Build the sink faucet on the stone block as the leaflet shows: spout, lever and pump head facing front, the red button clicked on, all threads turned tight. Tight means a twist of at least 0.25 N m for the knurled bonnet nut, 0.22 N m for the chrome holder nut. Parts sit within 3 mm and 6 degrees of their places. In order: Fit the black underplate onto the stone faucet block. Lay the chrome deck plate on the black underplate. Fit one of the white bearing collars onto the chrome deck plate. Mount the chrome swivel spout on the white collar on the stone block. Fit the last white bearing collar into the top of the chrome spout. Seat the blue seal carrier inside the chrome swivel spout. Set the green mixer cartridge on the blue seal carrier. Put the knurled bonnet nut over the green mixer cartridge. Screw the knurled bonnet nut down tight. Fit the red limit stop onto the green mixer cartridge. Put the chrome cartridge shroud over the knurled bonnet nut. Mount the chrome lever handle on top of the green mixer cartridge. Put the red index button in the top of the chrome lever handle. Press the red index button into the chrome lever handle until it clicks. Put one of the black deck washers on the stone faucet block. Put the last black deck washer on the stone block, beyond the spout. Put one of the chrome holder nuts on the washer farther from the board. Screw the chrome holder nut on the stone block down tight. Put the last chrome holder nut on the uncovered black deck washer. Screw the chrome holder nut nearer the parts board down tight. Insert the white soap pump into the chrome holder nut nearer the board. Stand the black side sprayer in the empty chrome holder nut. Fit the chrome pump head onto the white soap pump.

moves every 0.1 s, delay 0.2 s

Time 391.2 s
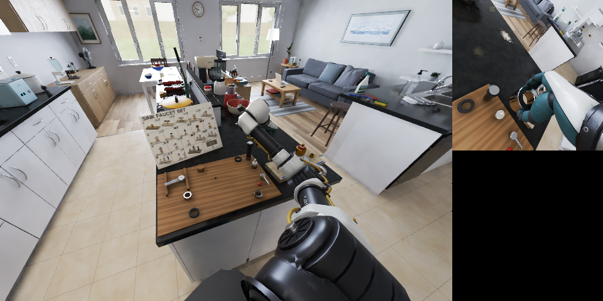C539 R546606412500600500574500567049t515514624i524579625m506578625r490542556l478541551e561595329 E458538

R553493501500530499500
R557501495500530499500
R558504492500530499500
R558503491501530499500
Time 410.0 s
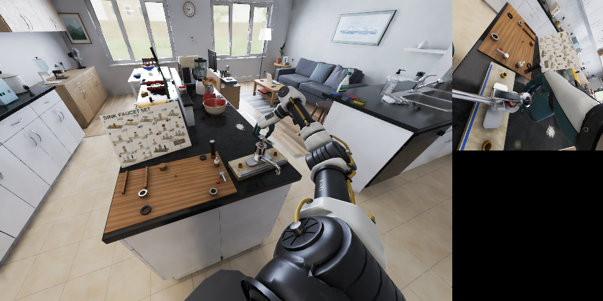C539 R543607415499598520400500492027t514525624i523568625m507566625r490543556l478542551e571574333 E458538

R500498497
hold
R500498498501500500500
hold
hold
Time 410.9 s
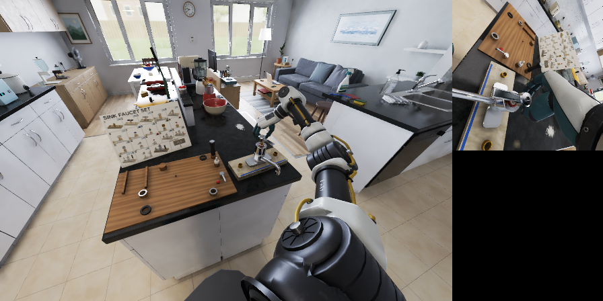C539 R543607415499598521400500492027t515525624i523568625m507566625r490543556l478542551e571573333 E458538

R500505497500505501500
R499506497
R500506498
R500504498
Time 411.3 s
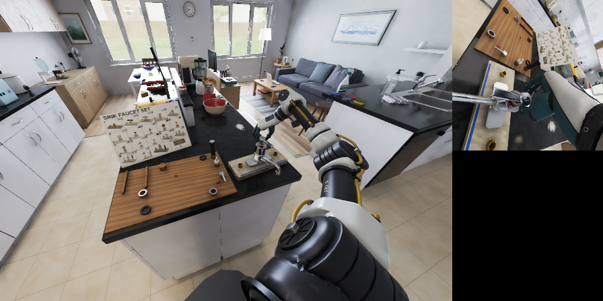C539 R544609415499598520400500499027t515525624i523568625m507566625r490543556l478542551e575572330 E458538

hold
hold
hold
R499502498
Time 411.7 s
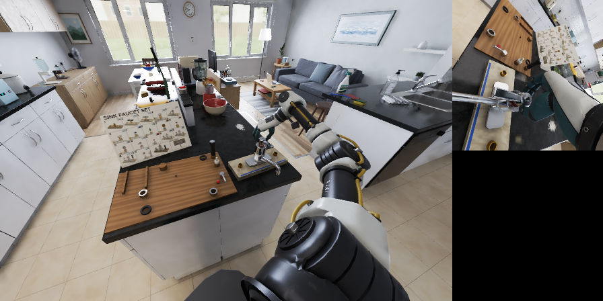C539 R544610416499598521400499499027t515525624i523568625m507566625r490543556l478542551e576571330 E458538

R499501498500498500500
R498501497
hold
Rt505529490m499488495
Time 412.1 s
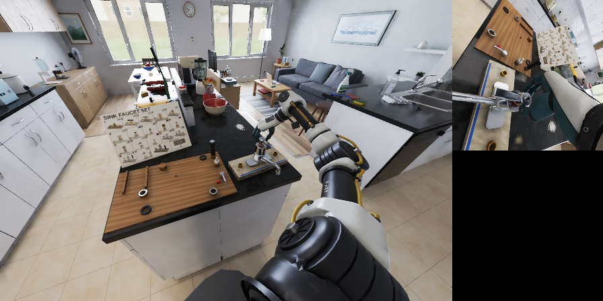C539 R544610416499598521400499498027t515525624i523568625m507566625r490543556l478542551e575572330 E458538

R499500497
R499500496500501499500
R500500497500502499500
R500500498500503500500
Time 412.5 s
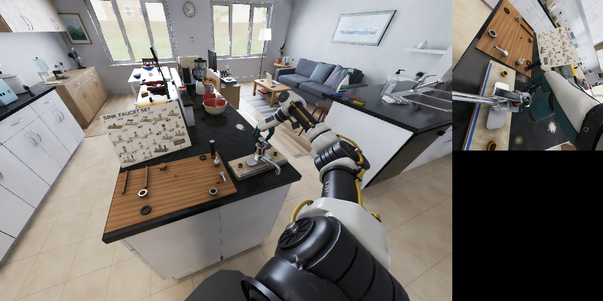C539 R544610415499598521400499498027t516525624i523568625m507566625r490543556l478542551e576572330 E458538

R501499498
R501499498500502500500
R501499499
R501499500
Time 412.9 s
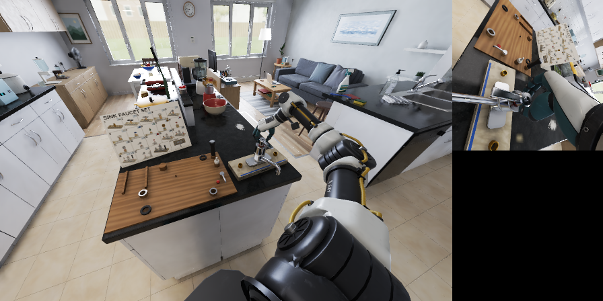C539 R544611415500598521400500501027t515525624i523568625m507566625r490543556l478542551e578570329 E458538

R500499501500500500500
R500499500500499500500
R499499500500498500500
R498499500500498500500
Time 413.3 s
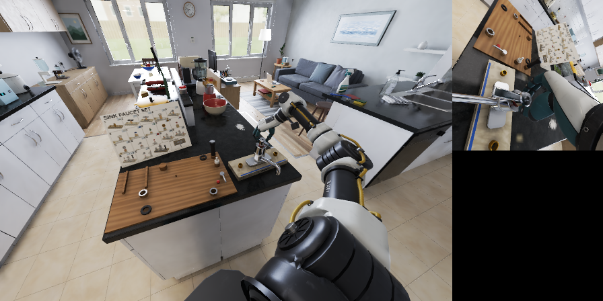C539 R544611416500598520400500501027t516525624i523568625m507566625r490543556l478542551e577571330 E458538

R498499500500498500500
R497498499501498500500
R497498498
R497498497
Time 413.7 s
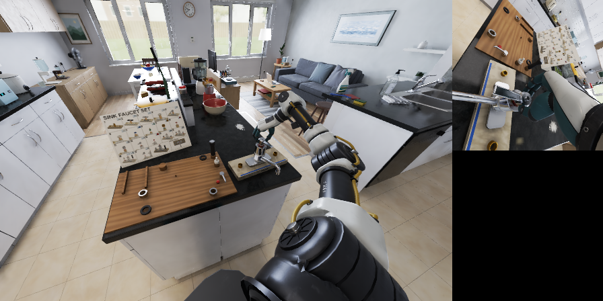C539 R544611416499598520400499498027t517525624i523568625m507565625r490543556l478542551e574573331 E458538

hold
R498498498500501500500t502529490i499484495m499489496
R499498498500502500500
hold
